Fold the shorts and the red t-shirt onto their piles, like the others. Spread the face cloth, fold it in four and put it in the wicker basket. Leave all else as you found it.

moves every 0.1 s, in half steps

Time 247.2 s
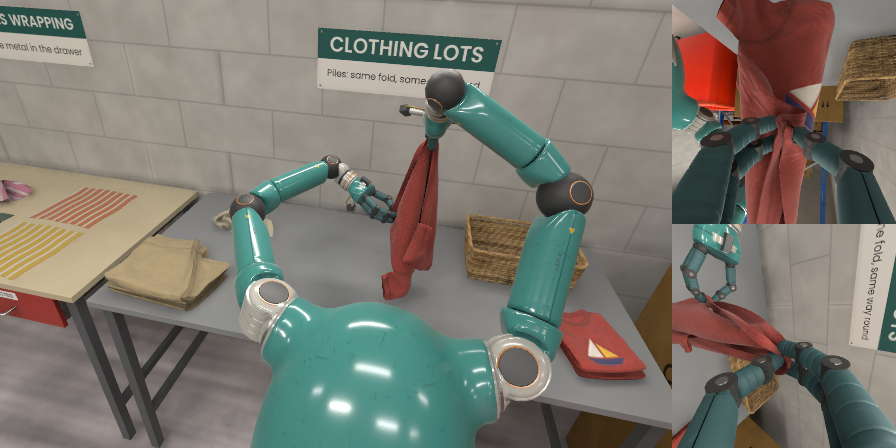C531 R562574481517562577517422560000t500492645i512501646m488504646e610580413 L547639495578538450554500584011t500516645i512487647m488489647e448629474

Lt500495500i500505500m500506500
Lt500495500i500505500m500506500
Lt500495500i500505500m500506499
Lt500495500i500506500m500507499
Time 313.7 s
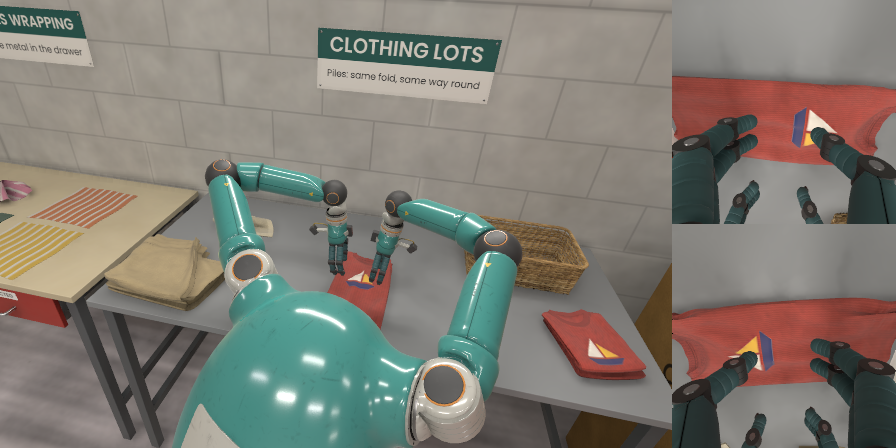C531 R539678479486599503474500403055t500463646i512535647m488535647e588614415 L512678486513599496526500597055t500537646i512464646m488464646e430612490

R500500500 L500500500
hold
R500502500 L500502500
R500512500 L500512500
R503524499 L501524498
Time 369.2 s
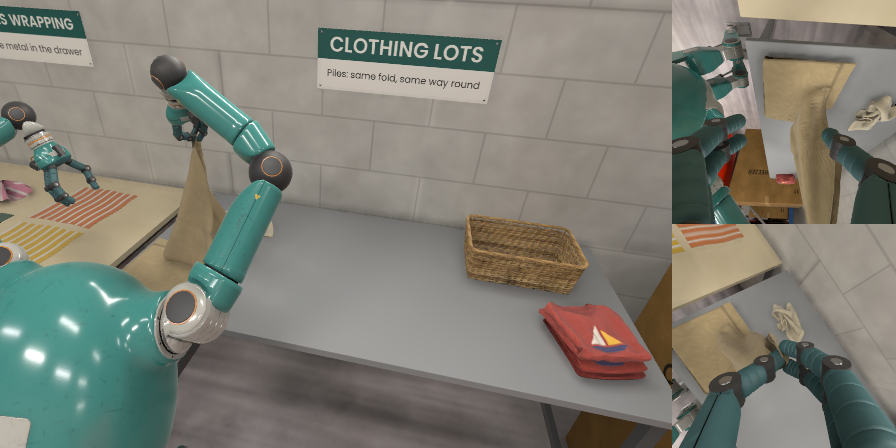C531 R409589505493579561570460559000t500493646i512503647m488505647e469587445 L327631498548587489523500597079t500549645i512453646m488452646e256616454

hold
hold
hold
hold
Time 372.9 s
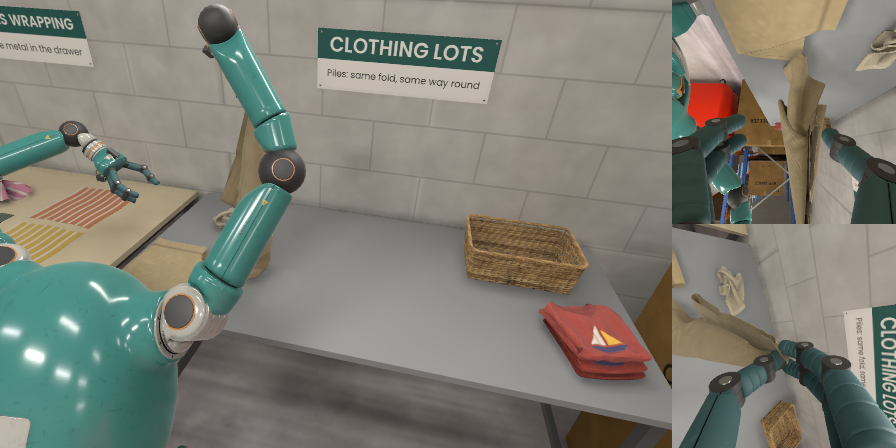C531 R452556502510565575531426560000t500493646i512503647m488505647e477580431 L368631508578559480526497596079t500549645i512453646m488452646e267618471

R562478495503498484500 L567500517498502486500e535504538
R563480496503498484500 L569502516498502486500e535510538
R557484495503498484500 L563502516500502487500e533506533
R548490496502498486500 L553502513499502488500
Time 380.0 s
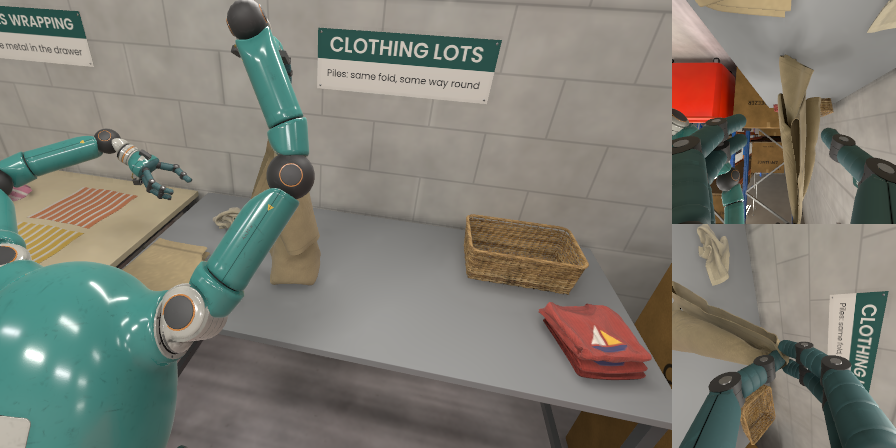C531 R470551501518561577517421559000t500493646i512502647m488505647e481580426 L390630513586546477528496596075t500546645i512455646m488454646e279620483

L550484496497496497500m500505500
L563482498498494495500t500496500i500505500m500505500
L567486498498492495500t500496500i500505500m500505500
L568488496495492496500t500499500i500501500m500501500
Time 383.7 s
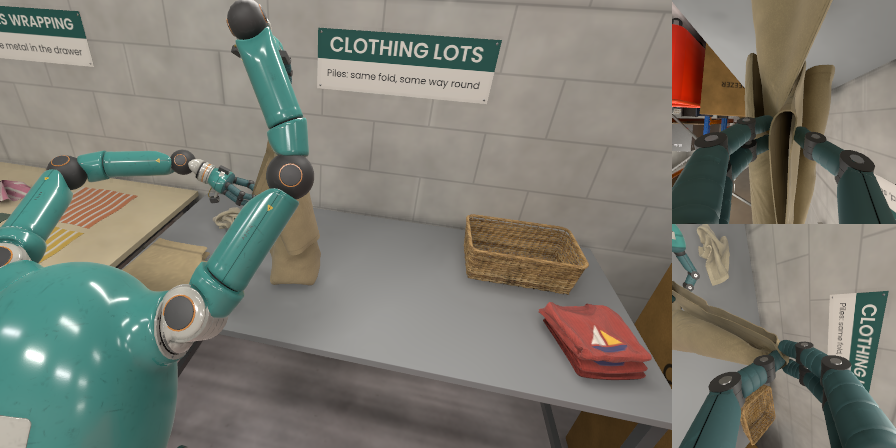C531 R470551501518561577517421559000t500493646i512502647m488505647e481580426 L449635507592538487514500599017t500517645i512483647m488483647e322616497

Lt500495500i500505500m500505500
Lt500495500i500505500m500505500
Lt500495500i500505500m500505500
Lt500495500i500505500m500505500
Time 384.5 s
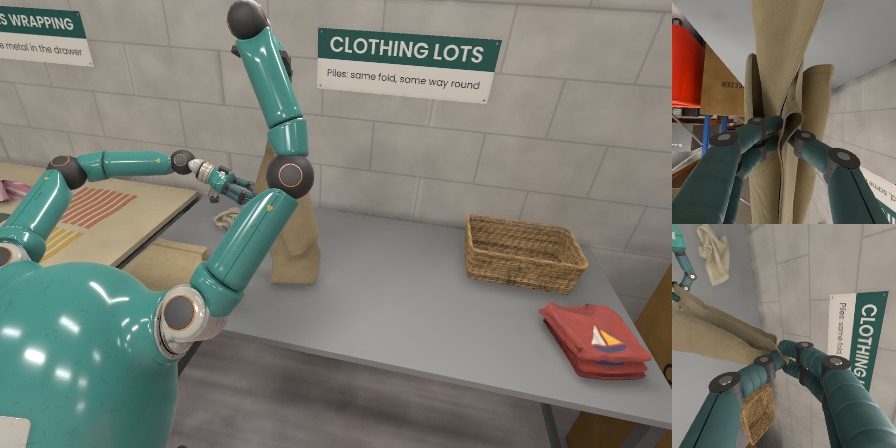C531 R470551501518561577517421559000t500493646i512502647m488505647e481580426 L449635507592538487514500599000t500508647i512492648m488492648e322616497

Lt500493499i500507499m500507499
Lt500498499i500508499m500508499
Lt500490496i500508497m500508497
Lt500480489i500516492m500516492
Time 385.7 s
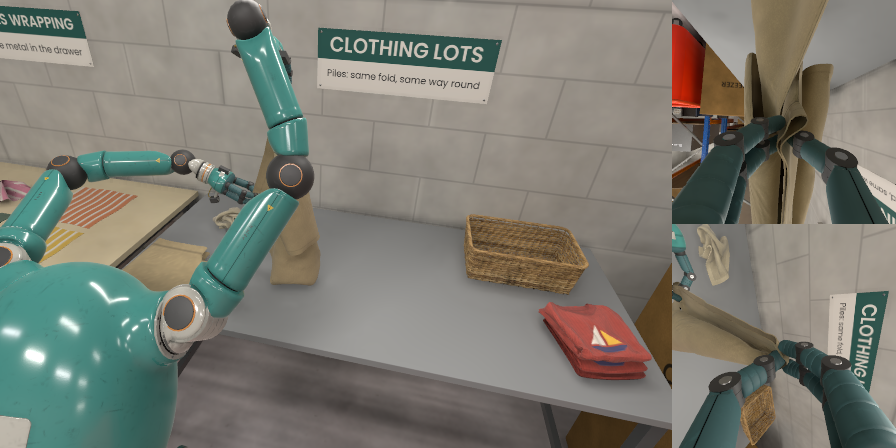C531 R470551501518562577517421559000t500493646i512502647m488505647e481580426 L449635507592538487514500599000t500507647i512493648m488495648e322616497

hold
hold
hold
hold
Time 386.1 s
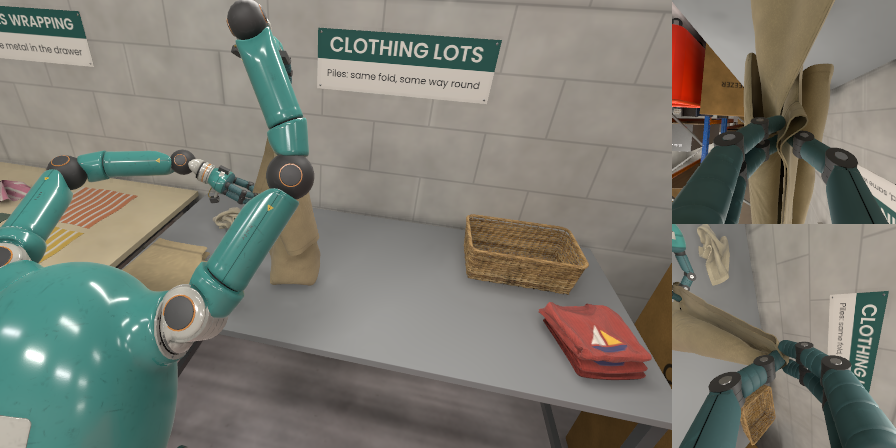C531 R470551501518562577517421559000t500493646i512502647m488505647e481580426 L449635507592538487514500599000t500507647i512493648m488495648e322616497

hold
hold
hold
hold
hold
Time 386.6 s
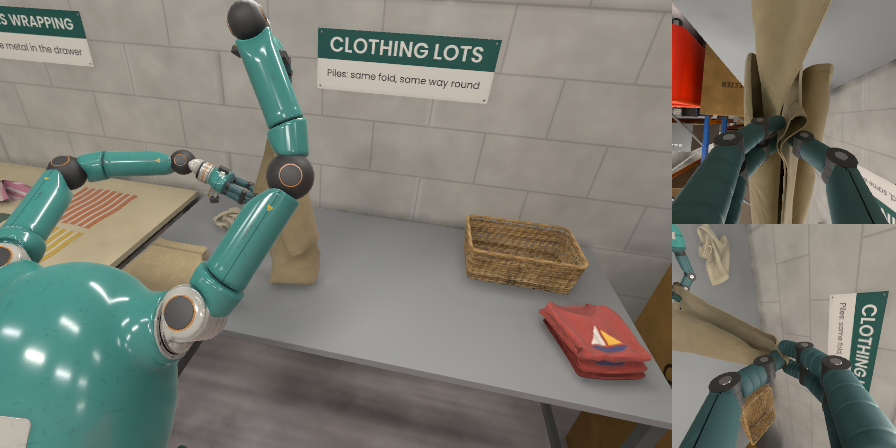C531 R470551501518562577517421559000t500493646i512502647m488505647e481580426 L449635507592538487514500599000t500507647i512493648m488495648e322616497

hold
hold
hold
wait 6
R501502503 L486500507503498503500
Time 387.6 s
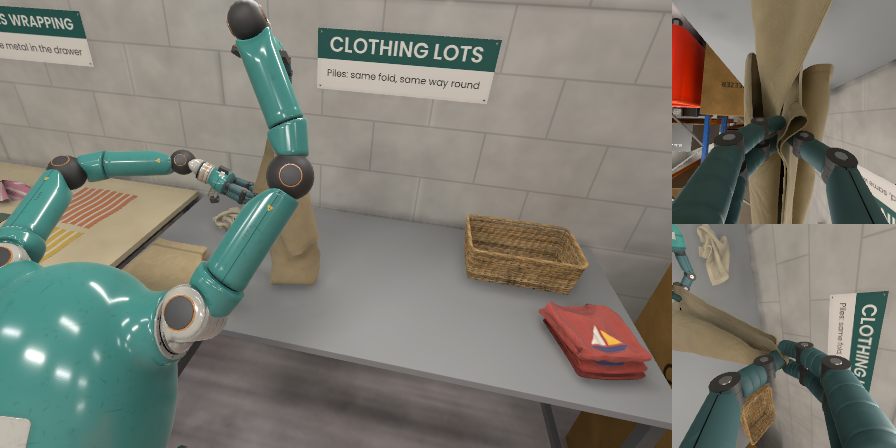C531 R470551501518562577517421559000t500493646i512502647m488505647e481580426 L449635507592538487514500599000t500507647i512493648m488495648e322616497

R504508506499498502500 L471496515509496509500
R506512511501494503500 L454492523515494516500
R507516514501494503500 L442486526519492522500
R507518514500494504500 L438482531520490523500
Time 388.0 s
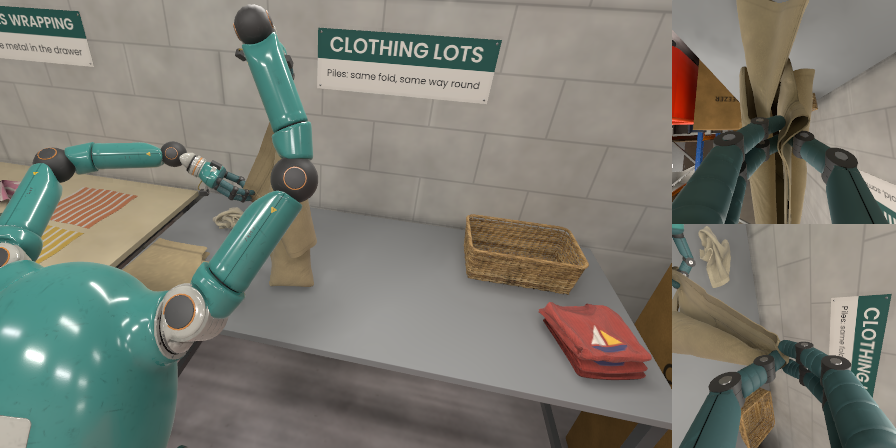C531 R471554503514562577517421559000t500493646i512502647m488505647e483582427 L439634512587549496510491599000t500507647i512494648m488495648e317608493

R508518517500492504500 L436478530520492523500
R508518517500492504500e517512497 L436474530519492522500
R506518516500494504500 L438470531519490522500
R507516514500494504500 L436464530520490523500
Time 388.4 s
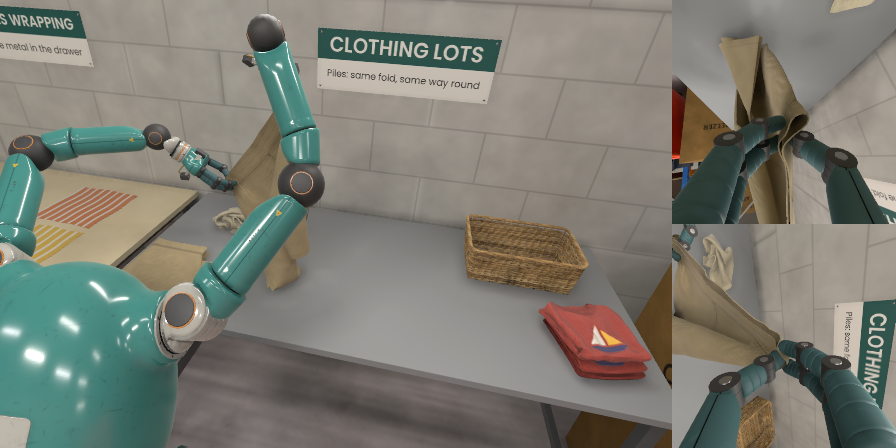C531 R472558507508562578517422560000t500493646i512502647m488505647e487585427 L425629519578562509506478597000t500507647i512494648m488495648e310598487

R509516515500494504500 L434458529520492523500
R509518515500494504500 L436450530519492522500
R506518516502494505500 L441446528519492522500e489476480
R507518514502494505500 L447442529519490522500e497486488
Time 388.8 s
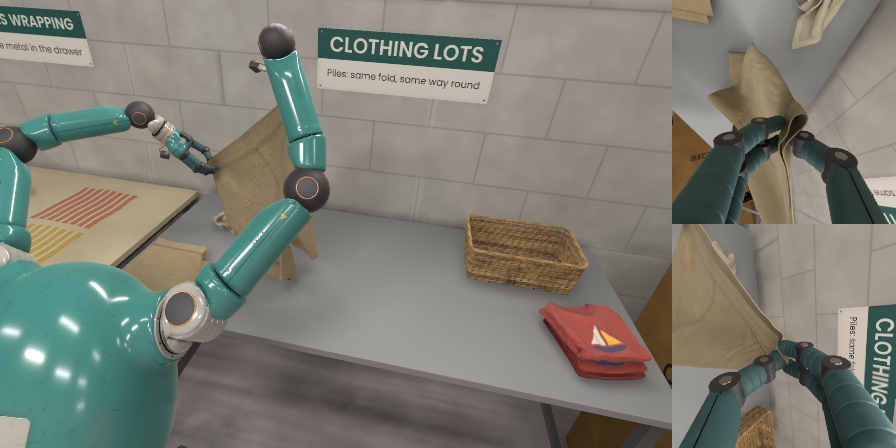C531 R474562510502562578517422561000t500493646i512502647m488505647e490589428 L411619526566571524505464593000t500507647i512494648m488495648e305592482

R507516514501492503500 L453440527519490522500e504492495
R508518517501492503500 L455434526520492523500e513494500
R508516517500494504500 L456430524520492523500e521488497
R509518515500494504500 L463428523520490523500e531482494
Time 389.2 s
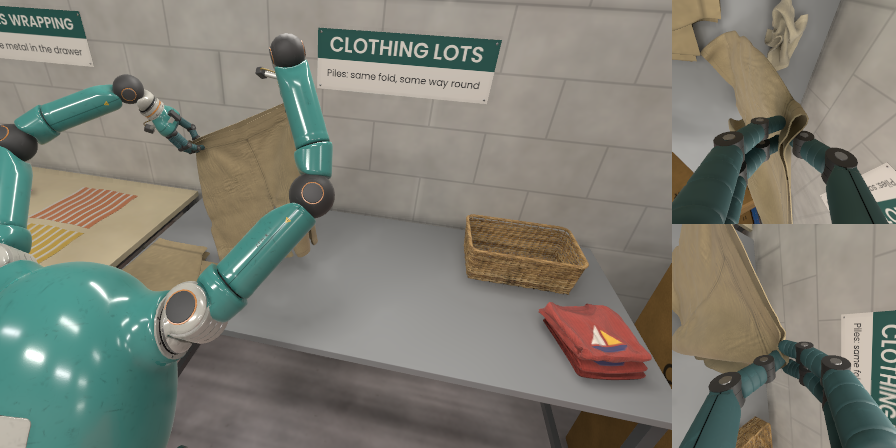C531 R475566514496562579516423561000t500493646i512502647m488505647e492592429 L400604532552576539506451587000t500507647i512494648m488495648e308590481

R509516515500494504500 L472426522520490523500e541482497
R510518516500494504500 L482430520520490523500e550484496
R510520516500494504500 L489436519520490523500e556482493
R510520516500494504500 L492438518520490523500e558476485
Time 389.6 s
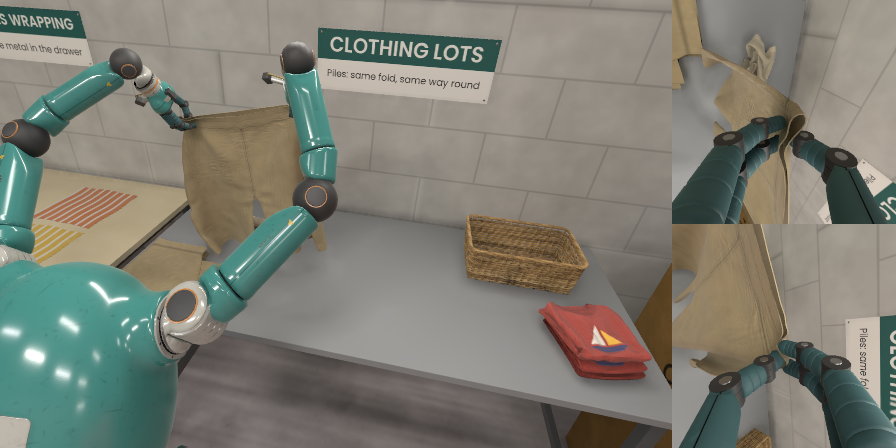C531 R476570518490561578516423562000t500493646i512502647m488505647e494595429 L396589537535577554509440579000t500507647i512494648m488495648e319586480

R509518513501494503500 L495440515520490523500
R509516513501494503500 L496448514519492520500
R508512510501494503500 L497456512517492516500
R507510510 L498468510514494513500
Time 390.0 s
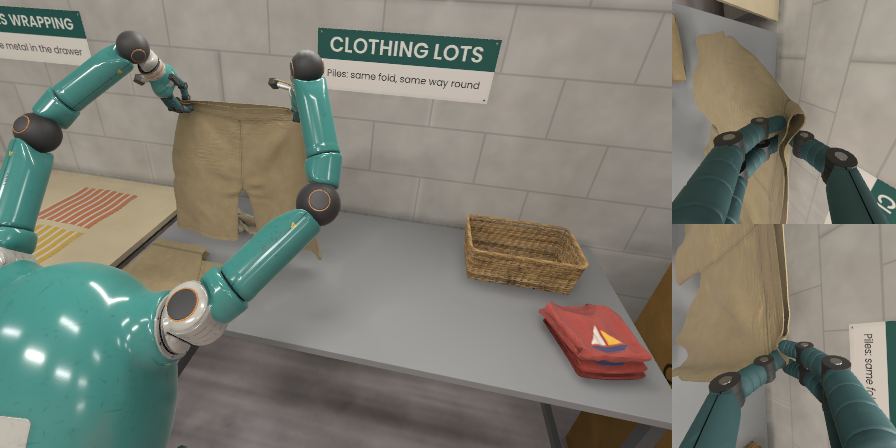C531 R477574521484560578514423562000t500494646i512502647m488505647e495598430 L395578540520573565514432572000t500507647i512494648m488495648e330581475

R508508506499500502500 L499478506509496509500
R505504502 L498488504505498504500
R504502500500500500500
hold
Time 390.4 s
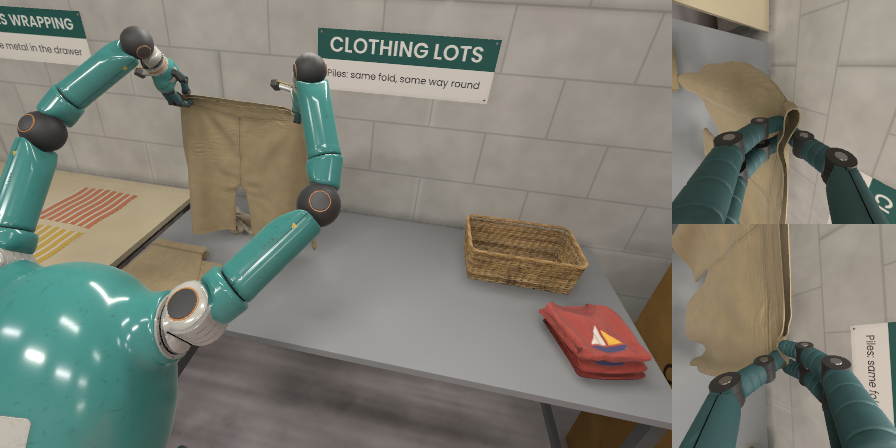C531 R478574522482560578515423562000t500494646i512502647m488505647e495598431 L395575541516571569517430569000t500507647i512494648m488495648e334579473

hold
hold
hold
hold
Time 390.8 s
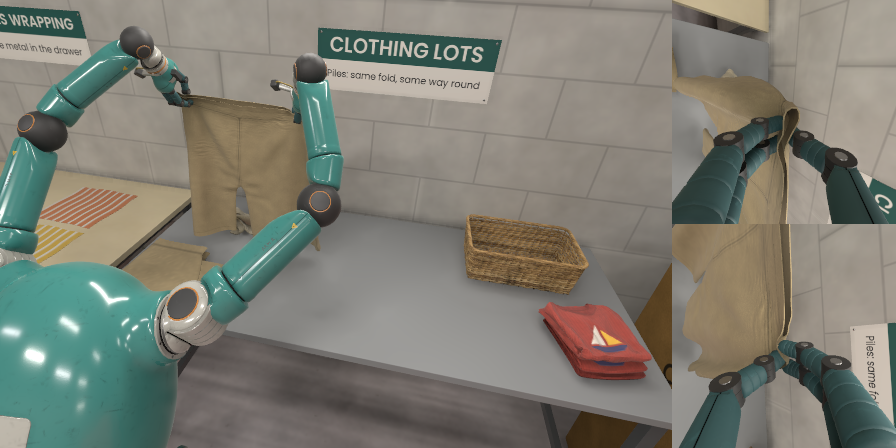C531 R478575522482560578515423562000t500494646i512502647m488505647e495598431 L395575541516571569517429569000t500507647i512494648m488495648e334579473

hold
B500499500
B500497500
B499493500
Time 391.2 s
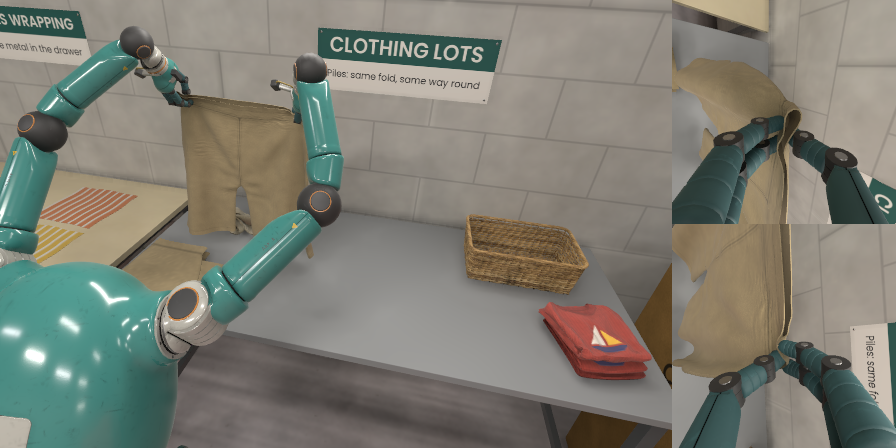C531 R478574522482560578514423562000t500494646i512502647m488505647e496598431 L395575541516571569516429569000t500507647i512494648m488495648e334579473

B498489500
B498485500
B498482501
B497479501
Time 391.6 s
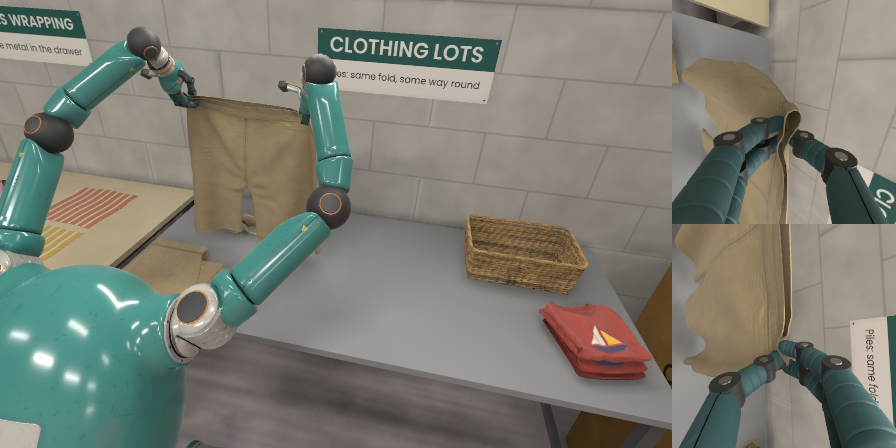C531 R484574520482560578514423562000t500494646i512502647m488505647e502598428 L401575539516571569516429569000t500507647i512494648m488495648e340579470

B496476501
B496473500
B496470500
B496468501
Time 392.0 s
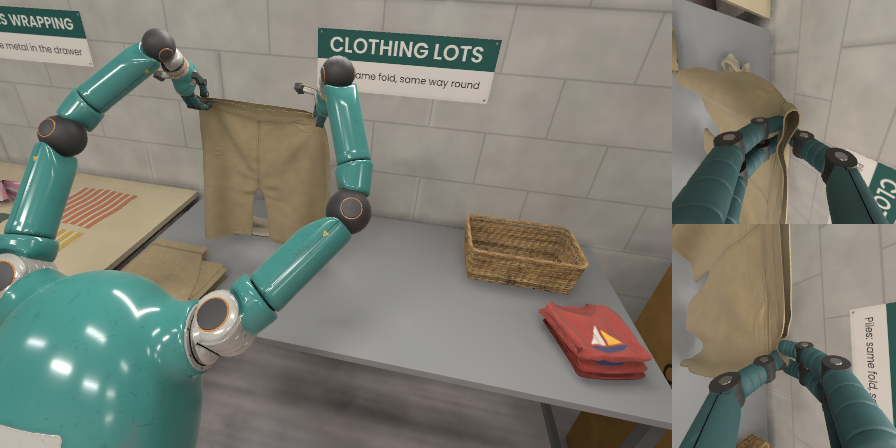C531 R494574515482560578514423562000t500494646i512502647m488505647e512598424 L412575534516571569516429569000t500507647i512494648m488495648e351579466

B496466501
B496465501
L497500501 B495464501
B495462501
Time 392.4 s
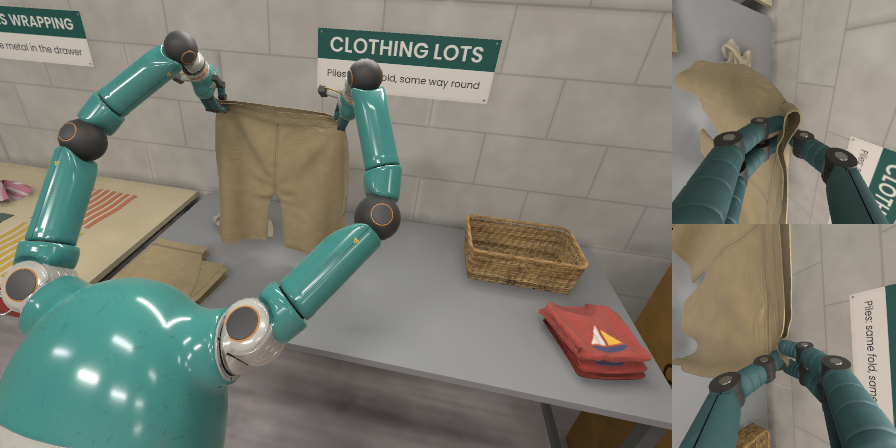C531 R509575510482560578514423562000t500494646i512502647m488505647e527598419 L426575529516571569516429569000t500507647i512494648m488495648e365579460

B495462501
B495462501
B495462501
B495463501
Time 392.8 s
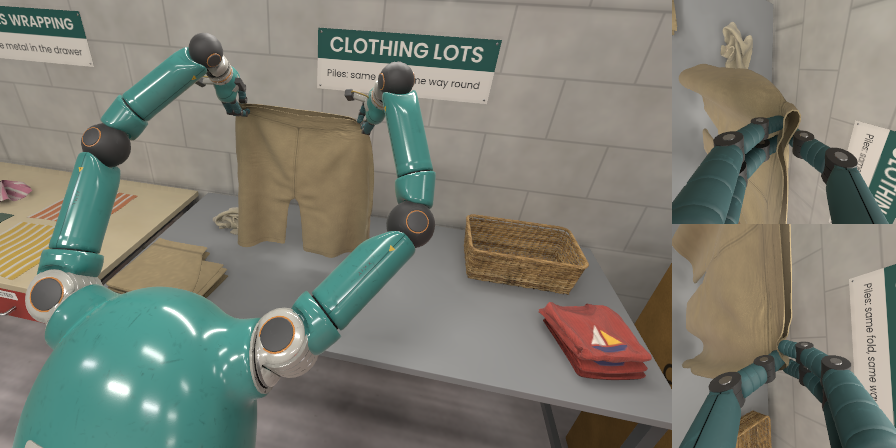C531 R524575505482560578514423562000t500494646i512502647m488505647e543598413 L441575523515571569516429569000t500507647i512494648m488495648e381579454

B495464500
B495465500
B495466501
B496468501
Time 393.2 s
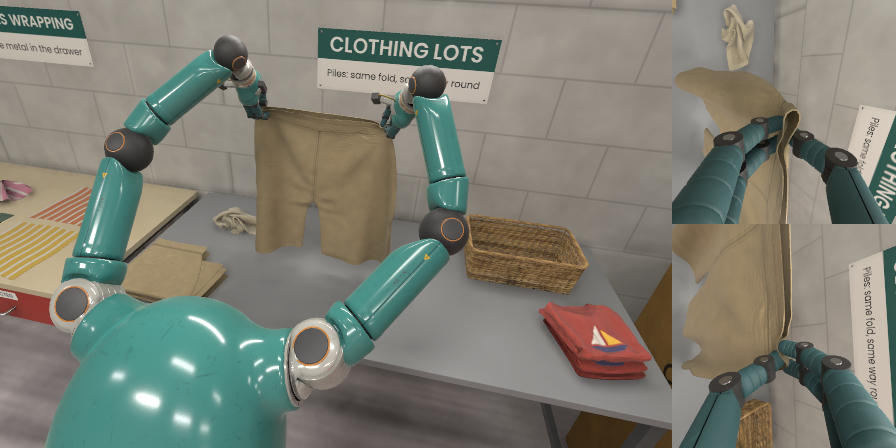C531 R539575499481560578514423562000t500494646i512502647m488505647e557598408 L456575517515571569516429569000t500507647i512494648m488495648e395579448

B496471501
B496474501
B497476500
B497479500
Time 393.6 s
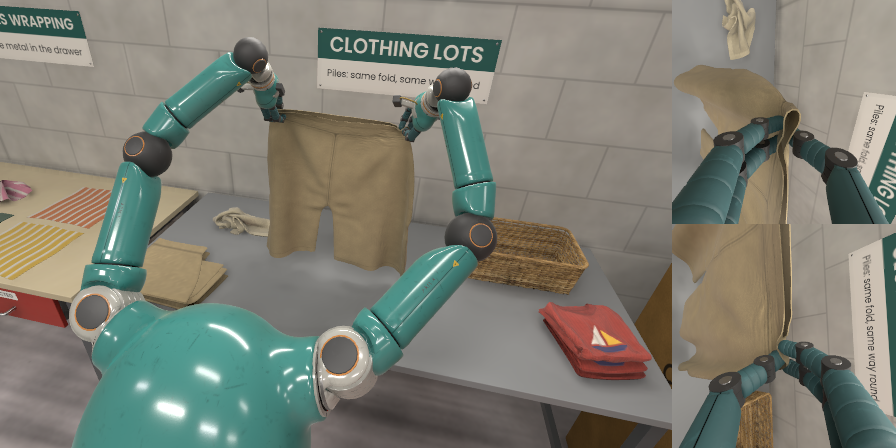C531 R550574495481560578514423562000t500494646i512502647m488505647e568598404 L467575513515571569516429569000t500507647i512494648m488495648e406579444

B498483500
B498486501
B499490501
B499494500
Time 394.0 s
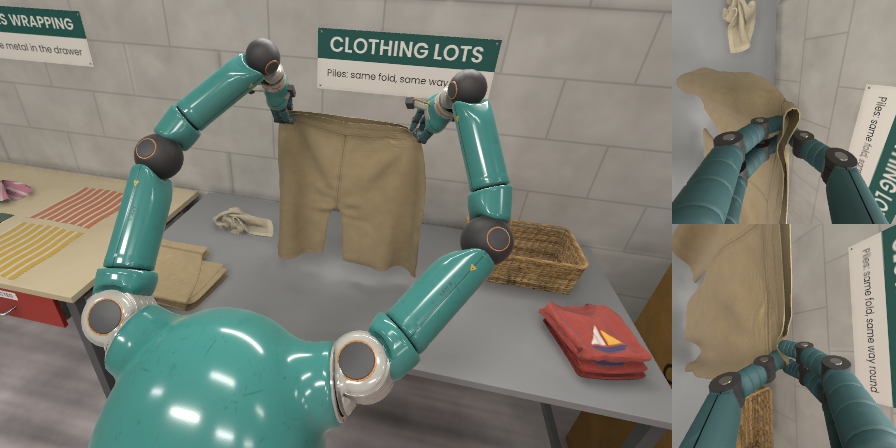C531 R556575493481560578514423563000t500494646i512502647m488505647e574598402 L473575511515571569516429569000t500507647i512494648m488495648e412579442

B499497500
hold
hold
hold
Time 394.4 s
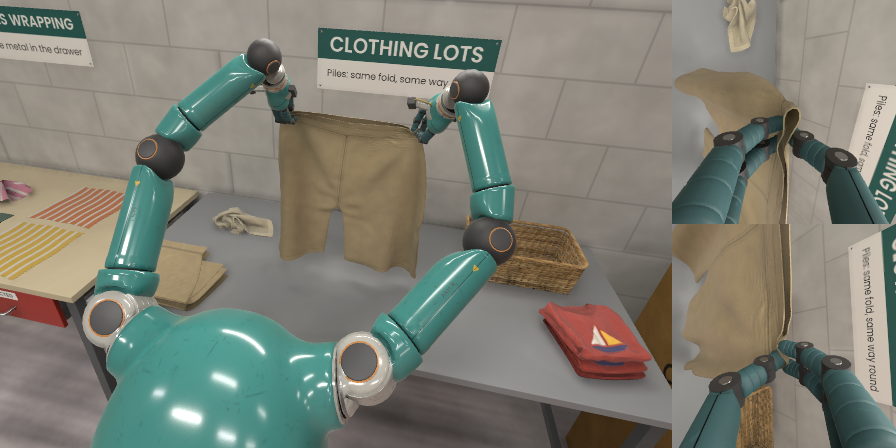C531 R556574492481560578514423563000t500494646i512502647m488505647e575598401 L473575511515571569516429569000t500507647i512494648m488495648e413579441

hold
hold
R501498498500500500500 L500500500500500500500
hold
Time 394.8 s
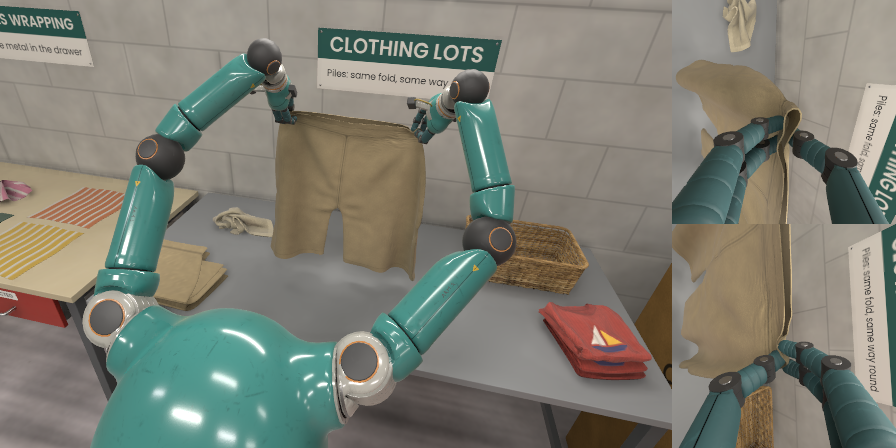C531 R556574492481560578514423562000t500494646i512502647m488505647e575598402 L473575511515571569516429569000t500507647i512494648m488495648e413579441

hold
hold
hold
hold
